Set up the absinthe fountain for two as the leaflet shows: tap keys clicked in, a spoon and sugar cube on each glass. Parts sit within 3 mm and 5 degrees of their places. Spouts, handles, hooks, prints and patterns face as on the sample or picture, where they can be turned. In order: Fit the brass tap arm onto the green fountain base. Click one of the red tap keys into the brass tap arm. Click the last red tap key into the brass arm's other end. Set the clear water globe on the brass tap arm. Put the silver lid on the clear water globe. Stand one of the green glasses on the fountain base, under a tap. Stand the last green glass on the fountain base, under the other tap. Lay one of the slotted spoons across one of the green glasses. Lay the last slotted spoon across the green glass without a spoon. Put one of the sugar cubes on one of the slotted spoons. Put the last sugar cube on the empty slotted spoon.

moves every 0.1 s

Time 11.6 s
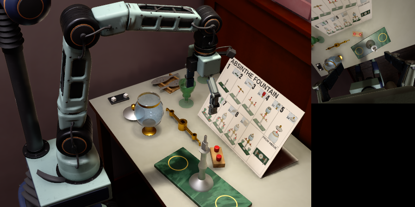C540 R532729523501600500543500410138e449651495

hold
R501502502500499500500
R501505505500497500500
R503510510500493501500
R505516516499488501500
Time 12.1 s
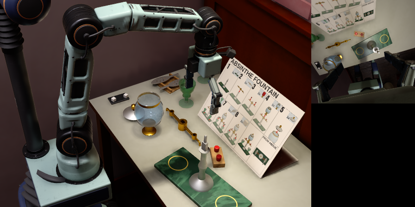C540 R533733526500600500549500413138e451651495

R506522521499485501500
R506524523500483501500
R505525524500482501500
R505526525500482500500
R503526525500481500500
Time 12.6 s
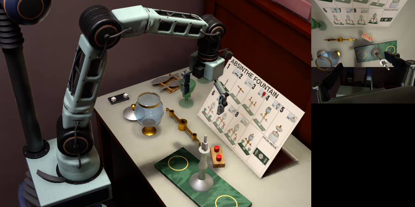C540 R536746539499600498575500434138e461654499

R502525524500481499460
R501524523501482499460
R499524522502483499460
R498524522502482499460
R497523522503482499460
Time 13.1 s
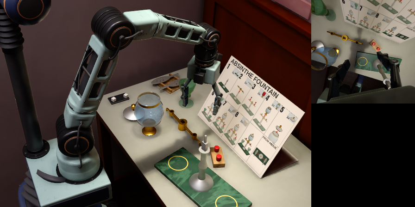C540 R535759551500600500593500463092e469657503

R495524521503482499460
R494523520503482499466
R493522521504482499500
R492522521505483499500
R492523520504483499500
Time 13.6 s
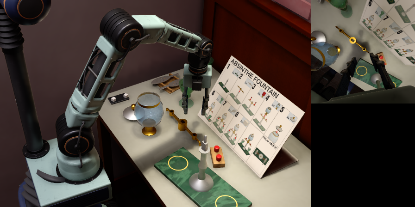C540 R531772563501600506600500496051e474660506

R492522519504483500500
R491522519504482500500
R492521519504482500500
R491521520504482501500
R491521520504482501500
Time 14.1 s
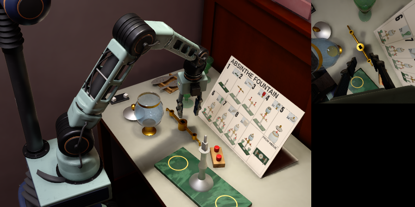C540 R527784573496599512596500529051e482664509

R491521518504483501500
R492521517504484501500
R494519514503487501500
R496515510502491500500
R496510506501495500500
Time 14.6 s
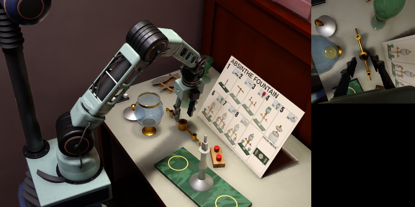C540 R523794581492598515586499551051e491671512

R498506503
R500503501500499500500
hold
hold
R500500500
R501505500
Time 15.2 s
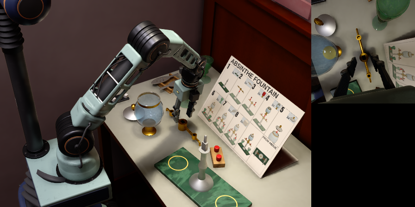C540 R523795581491598515585499553051e492672512

R501511500
R501516500
R501519499
R501517499
R500513500
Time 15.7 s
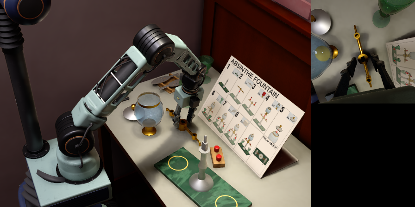C540 R523803581491598515585500553051e495676515

R499507501
hold
hold
R500499499500500500460
R500500500500500500460
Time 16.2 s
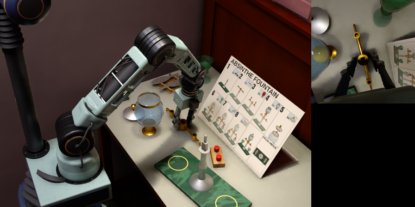C540 R523805581491598515585499553049e496677515

R500500500500500500460
R500500500500500500460
R500500500500500500466
hold
hold
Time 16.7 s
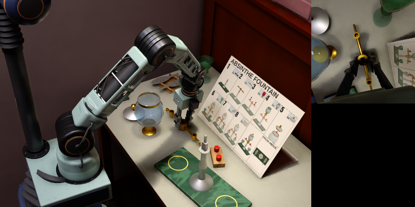C540 R523805581491598515585499553034e496677515

hold
hold
hold
R500494500
R501486499
R502476496
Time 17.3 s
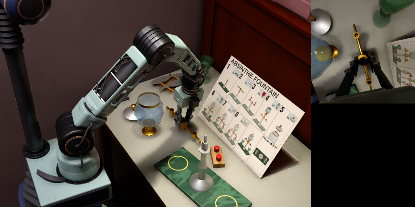C540 R523802581491598515585499553033e495676514

R503469491
R505465480500499500500
R508463470500498500500
R511464463500498500500
R512464460500498501500
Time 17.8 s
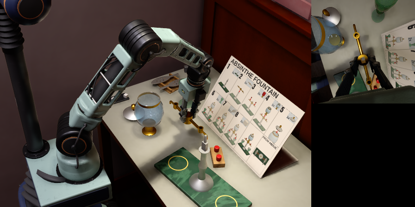C540 R528783566491598515584499555033e486666503

R512465460500497501500
R513465461500497500500
R513465461500498500500
R513465462500498500500
R513464462499497500500
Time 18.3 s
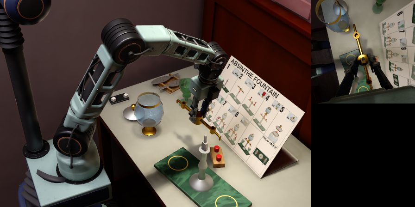C540 R535764545490598516581499559033e476659491

R512463463
R511463462499498500500
R509465461500498500500
R505468458500497500500
R501470456
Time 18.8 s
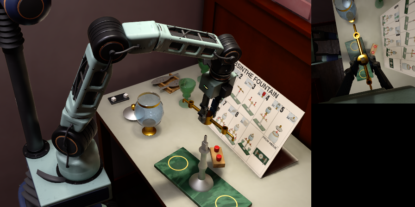C540 R539746524490598515578499563033e467656487

R496476455499498500500
R494484458499498500500
R494495467
R495503479500499500500
R497506490
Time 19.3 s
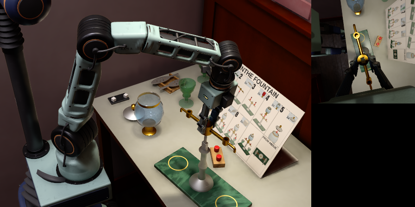C540 R537742506489598514576499565033e460653485

R499504496
R500501499499500500500
hold
hold
R500502502
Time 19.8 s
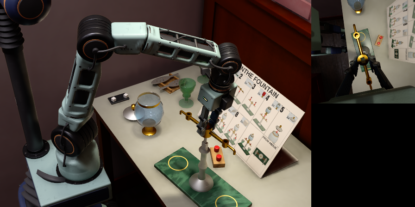C540 R537743506490599513576499565033e460653485

R500506502
R500510501
R500513500500499500500
R500514500
R500514500
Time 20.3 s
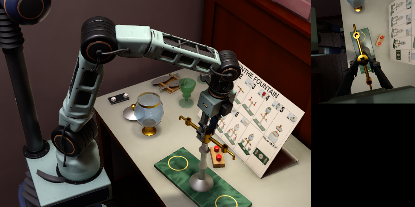C540 R537750506489599513576499566033e462654484

R500514500
R500514500
R499514500
R499514500
R500511500
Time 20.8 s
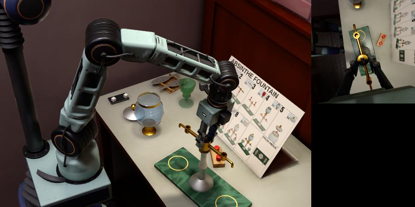C540 R537758506489599513576499565033e465655483

R500508500
R500505500
R500502500
R500500500
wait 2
R500501500500500500514
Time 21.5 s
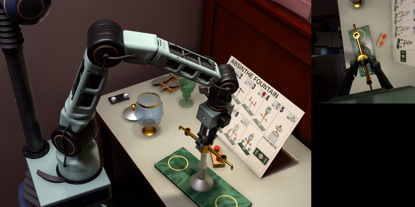C540 R537760506489599513576499565033e466656483

hold
hold
hold
hold
hold
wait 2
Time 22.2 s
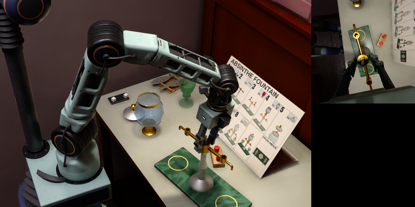C540 R537761506489599513576499565048e466656483

R500494500
R500487500
R500477500
R501470501
R506465504499500500500
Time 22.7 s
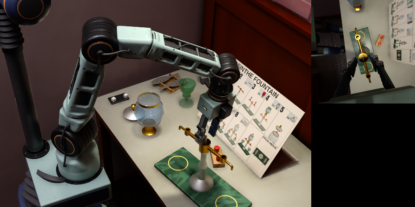C540 R537750507490599513576499565048e463654484

R511466507498500499500
R518478512497500498500
R524492516497500498488
R525512521496500497500
R523526523496501496500e526510500
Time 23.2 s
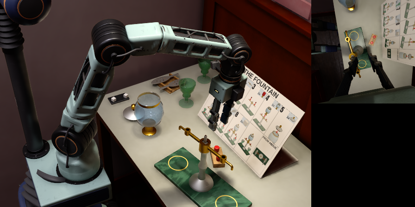C540 R548745515494600507576500565036e469656485

R516537524496501496500
R511544523497501497500
R507547523497500497500
R506547521498500497500
R504547519498500498500
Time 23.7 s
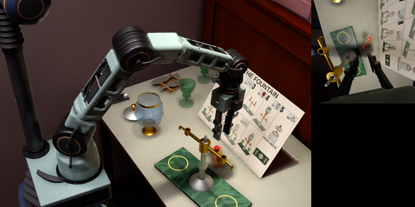C540 R553769527498600501576500564036e482663488

R503548516499500498500
R502547513499500498500
R502543509
R501535506
R501525502
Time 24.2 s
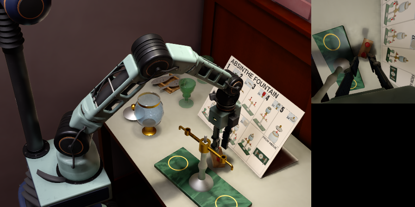C540 R555791533500600500577500564036e494671493

R500514500
R500507500
hold
hold
hold
R500504500
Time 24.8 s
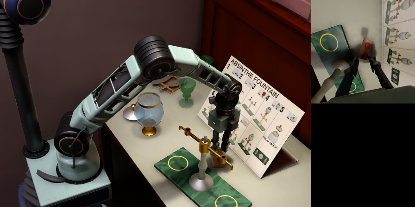C540 R555794533500600500577500564036e496672493

R500508499500500499500
R500513499
R500515500
R500514501
R500510500
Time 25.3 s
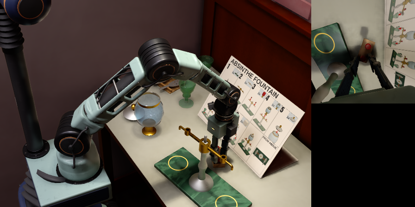C540 R555801533501600500577499564036e499675494

R500505499
hold
R500500500
R500500500501500500465
hold
hold
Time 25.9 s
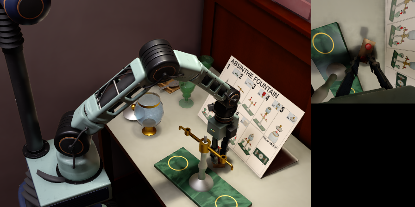C540 R555802532501600501577499564027e499676494

hold
hold
hold
hold
hold
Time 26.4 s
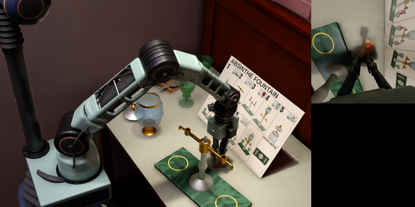C540 R555802533501600501577499564019e499676494

hold
hold
R500493500
R500486500
R500477499
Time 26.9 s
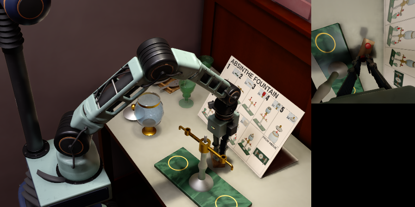C540 R555798532501600501577499564019e498674494

R500471496
R501462488
R502456479
R501453473
R500454471
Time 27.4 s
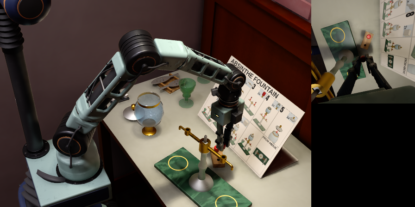C540 R555776523502600501577498564019e486665488

R499455470
R499456468499501501500
R497457466
R494460465
R492468462
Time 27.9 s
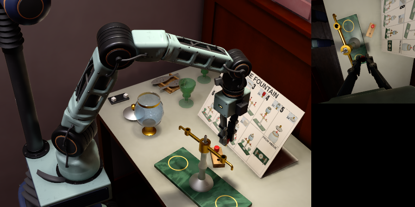C540 R553752505501600501577499564019e472658484

R491478460
R492489466
R494498476
R497503488
R499504495
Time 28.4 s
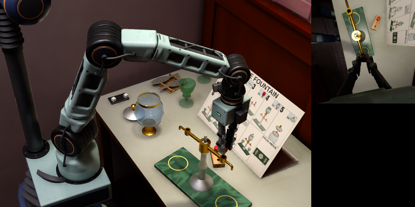C540 R550749491501600500577499564019e466655482

hold
hold
hold
R500504500500499499500
R500508500
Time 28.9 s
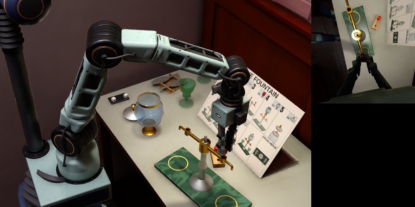C540 R550750491501600500576499564019e466655482

R500511500
R500512500
R500511500
R500509500
R500507500
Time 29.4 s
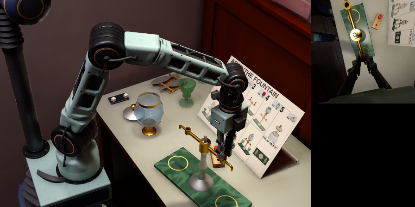C540 R550756491502600500576499564019e467656481

R500506501
R500506501
R500505501
R500501501
R499496501
R499495501
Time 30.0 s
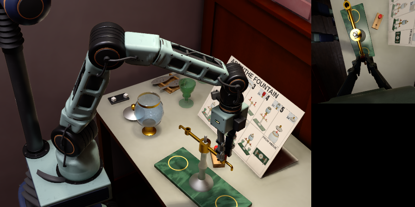C540 R550755491502600500576499564019e467656481

R500496500
hold
hold
hold
R500500500
R500501500501500501513
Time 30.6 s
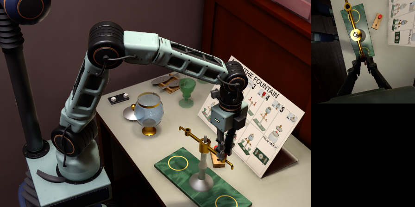C540 R550755491502600500576499565019e467656481

hold
hold
hold
hold
hold
R499494500
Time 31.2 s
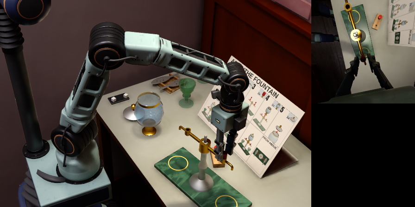C540 R550755491501600501576499564032e467656481

R500487500
R501479504500499500500
R502476511501499500500
R504484525503497502500
R506497537504496504503
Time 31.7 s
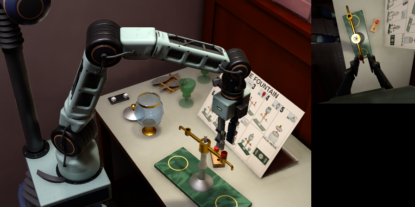C540 R551745496500600503575498566032e466656482

R507512545505495505500
R506523547505495505500
R506533544506495505500e533517496
R505539539506494505500
R503542535506494505500
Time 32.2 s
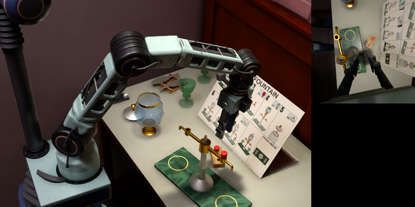C540 R554759519489599511568499573035e483664482

R503544534505494505500
R502544532505495505500
R501545532505495505500
R500543530505495505500
R501540527504495504500
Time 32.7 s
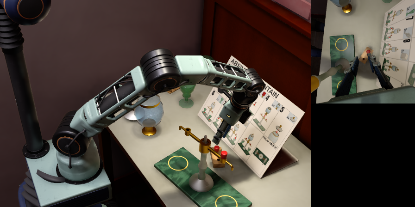C540 R554783537477596518560500580035e502678485

R500532520503497503500
R499523513502498502500
R500513505
R500506502
R500502500
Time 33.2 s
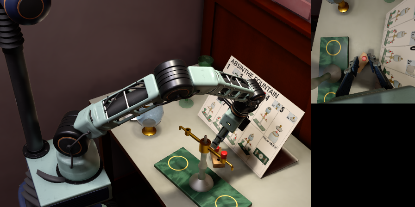C540 R554794544473594519557500582035e509687488

hold
hold
hold
R500503500501500500500
R500507500
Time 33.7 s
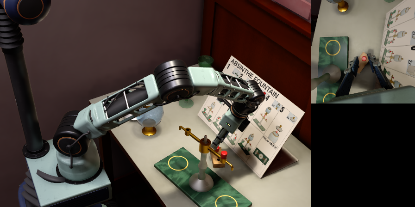C540 R554795543473594520557499582035e509687487

R500512500
R501515501
R501514500
R500510500
hold
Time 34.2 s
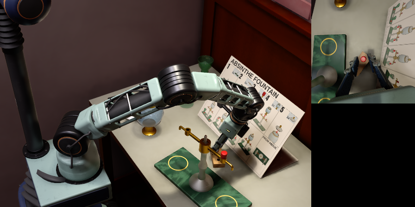C540 R554801544473594520557499582035e511690487

R500501500
hold
R500500500500500500465
hold
hold
hold
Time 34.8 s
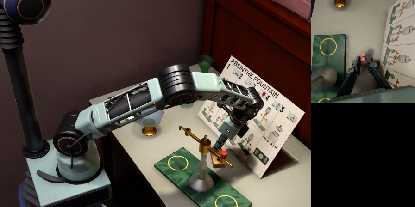C540 R554801544473594520557499582019e511690487

hold
hold
hold
hold
hold
hold
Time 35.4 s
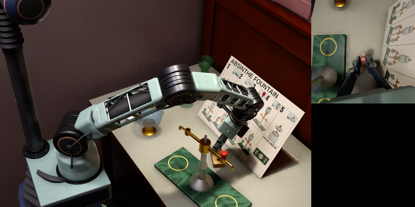C540 R554801544473594520557499582018e511690487

R500493500
R500486500
R499480499
R497475497
R491466493
